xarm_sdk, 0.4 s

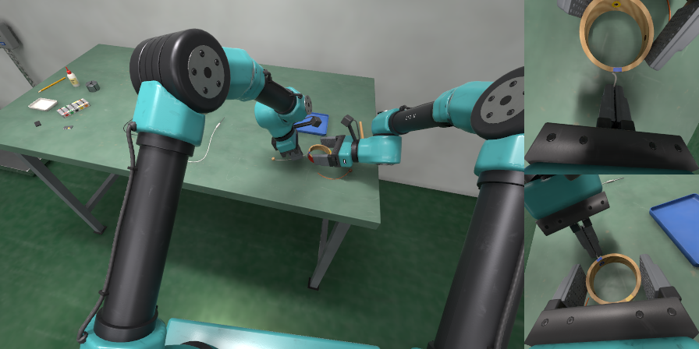R 662 -110 903, 29 87 -39, 95 -32 0, 74. L 653 -32 882, 2 -45 -89, -100 -4 -1, 0. Camera 46 9 1497, 64 8 -77, 12 -99 0
right.set_servo_cartesian([662.1, -109.6, 902.6, 179.8, -67.2, 71.7])
right.set_gripper_position(672)
left.set_servo_cartesian([652.7, -32.1, 882.3, -179.6, -27.1, -87.8])
left.set_gripper_position(4)

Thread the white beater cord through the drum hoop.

right.set_servo_cartesian([665.5, -119.0, 900.9, 179.8, -67.2, 71.7])
right.set_gripper_position(619)
left.set_servo_cartesian([652.7, -32.0, 882.5, -179.6, -27.1, -87.8])
left.set_gripper_position(0)
